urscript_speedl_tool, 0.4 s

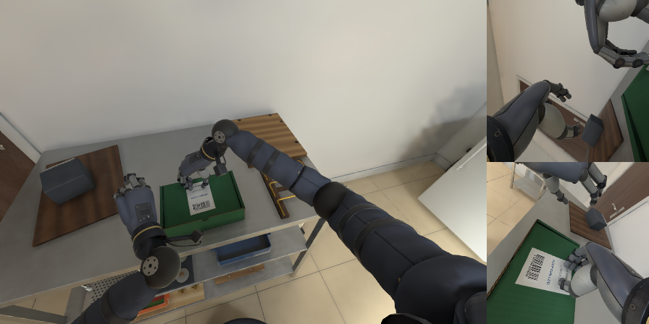R -149 514 392, -1 100 3, -99 -1 -11, 25, tips 16 28 124, 20 67 125, 4 69 125, -12 70 121, -27 72 109. L -293 438 299, -73 46 50, 1 74 -67, 60, tips 15 -9 124, 24 -84 126, 6 -85 125, -10 -40 66, -22 -39 59. Base. Head -9 46. Camera 609, 0 72 70, 100 0 0

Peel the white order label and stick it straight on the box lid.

speedl(in_tool([0.025, -0.002, 0.026, 0.00, 0.00, -0.01]), a=5) # right
rq_move(174) # right
set_thumb([-0.002, -0.009, 0.002]) # right
set_index([0.000, 0.006, 0.002]) # right
set_middle([0.000, 0.002, 0.000]) # right
set_ring([0.000, 0.000, 0.000]) # right
set_little([0.000, 0.000, 0.000]) # right
speedl(in_tool([0.000, 0.000, 0.000, 0.00, 0.00, 0.00]), a=5) # left
rq_move(95) # left
set_thumb([0.000, 0.000, 0.000]) # left
set_index([0.000, 0.000, 0.000]) # left
set_middle([0.000, 0.000, 0.000]) # left
set_ring([0.000, 0.000, 0.000]) # left
set_little([0.000, 0.000, 0.000]) # left
set_base([0.000, 0.000, 0.000])
set_head([0.00, 0.00])
